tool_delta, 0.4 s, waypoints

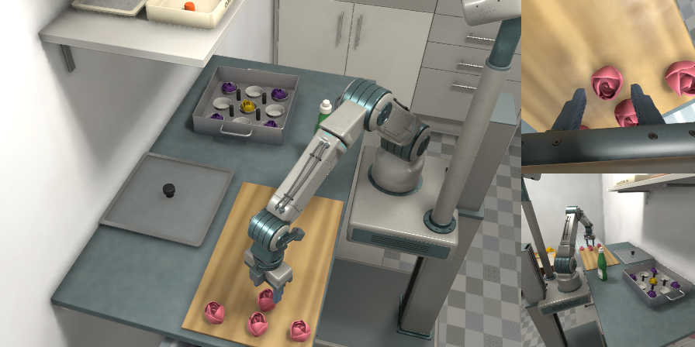R 13 1068 684, -1 100 0, 70 1 -72, 55. Base. Camera 2118, 0 70 71, 100 0 0

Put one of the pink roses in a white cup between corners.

R496499522499499500494
